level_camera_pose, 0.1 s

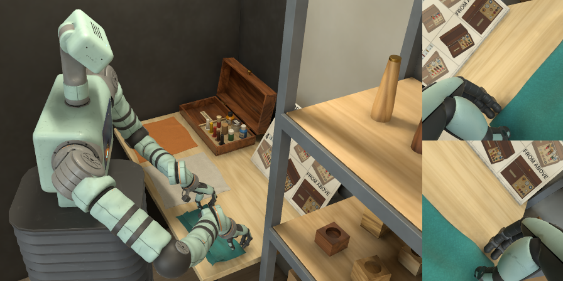R 92 1194 1062, 0 100 0, 88 0 48, 21, tips 13 22 104, 18 56 106, 3 56 105. L -13 1193 1244, 0 100 0, -92 0 -40, 22, tips 12 -22 104, 18 -56 106, 3 -57 105. Base. Camera 1218, 0 59 81, 100 0 0
R523798515500600500588500548021t500500500i500500500m500500500 L497798561500600500408500460022t500500500i500500500m500500500 B500500500

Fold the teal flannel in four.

R523800515500600500588500548021t499500500 L496800561500600500408500460022m499500500
